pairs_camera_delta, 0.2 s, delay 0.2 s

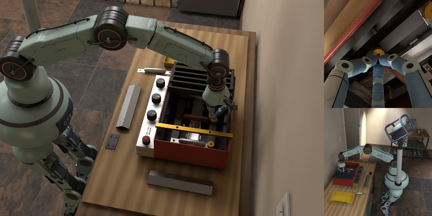R 199 21 1277, 8 64 76, -99 12 -1, 5, tips 0 -10 147, 9 6 147, -9 5 147. Base. Camera 1954, 0 -63 -77

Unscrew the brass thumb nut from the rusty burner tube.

position x=+0 y=+19 z=+24 rotation rx=+0.2 ry=+0.4 rz=+0.6 grip=-1 index index_x=+0 index_y=+0 index_z=+0 middle middle_x=+0 middle_y=+0 middle_z=+0 | base forward=+0 left=+0 turn_left=+0.0
